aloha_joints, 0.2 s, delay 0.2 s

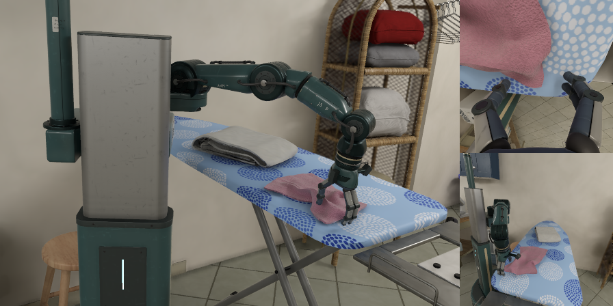R joints 84 38 76 41 5 72 25, -127 -509 936, 15 9 -98, -84 -52 -17, 78, tips 0 -47 123, 10 46 123, -10 46 123. Torso joints 792. Camera -1167 -163 1385, 95 -8 -29, -6 -100 6
[1.458, 0.655, 1.325, 0.721, 0.081, 1.251, 0.440, 0.74, 0.000, -0.047, 0.123, 0.010, 0.046, 0.123, -0.010, 0.046, 0.123, 0.792]

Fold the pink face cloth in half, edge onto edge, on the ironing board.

[1.524, 0.583, 1.310, 0.662, 0.078, 1.317, 0.452, 0.74, 0.000, -0.047, 0.123, 0.010, 0.047, 0.123, -0.010, 0.046, 0.123, 0.792]
